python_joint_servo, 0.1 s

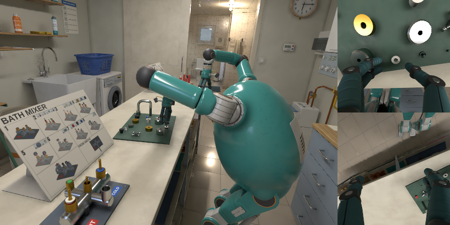R joints 138 93 -81 130 123 -96 -20, 345 -239 201, 0 -1 -100, 4 100 -1, 126, tips 0 -75 146, 12 74 147, -12 74 147. L joints 127 49 -92 106 -75 78 4, 450 44 58, -1 3 -100, 22 -97 -3, 49, tips 0 34 146, 12 -33 147, -12 -32 147. Torso joints 402. Base. Camera -169 1000 501, 51 -80 -33, -84 -55 5
right.servo_j([2.403, 1.623, -1.414, 2.273, 2.141, -1.680, -0.345])
right.gripper.move(0.126)
right.move_thumb(0.000, -0.075, 0.146)
right.move_index(0.012, 0.074, 0.147)
right.move_middle(-0.012, 0.074, 0.147)
left.servo_j([2.213, 0.852, -1.601, 1.849, -1.309, 1.368, 0.068])
left.gripper.move(0.049)
left.move_thumb(0.000, 0.034, 0.146)
left.move_index(0.012, -0.033, 0.147)
left.move_middle(-0.012, -0.032, 0.147)
torso.move(0.402)
base.move(0.000, 0.000, 0.000)

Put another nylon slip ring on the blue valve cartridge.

right.servo_j([2.401, 1.623, -1.415, 2.274, 2.140, -1.678, -0.346])
left.servo_j([2.205, 0.827, -1.604, 1.831, -1.321, 1.353, 0.057])
left.move_middle(-0.012, -0.033, 0.147)
